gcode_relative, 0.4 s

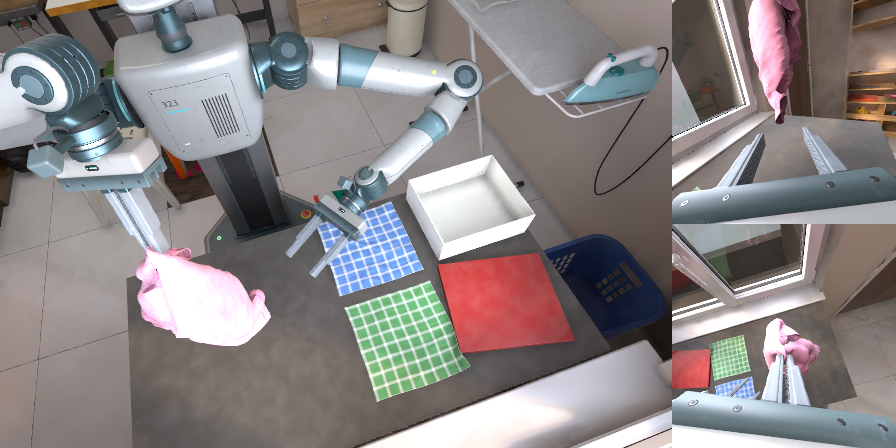R 585 -61 541, 35 0 -94, -36 -92 -14, 5. L 500 141 205, 52 -83 -21, -85 -53 0, 70. Base. Camera 948 153 1048, -53 9 -85, 28 96 -7

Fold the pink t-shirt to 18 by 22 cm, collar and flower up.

T1 G91 G1 X0.0 Y0.0 Z0.0 A0.0 B0.0 C0.0 S3.5
T2 G91 G1 X-0.1 Y-0.5 Z-0.3
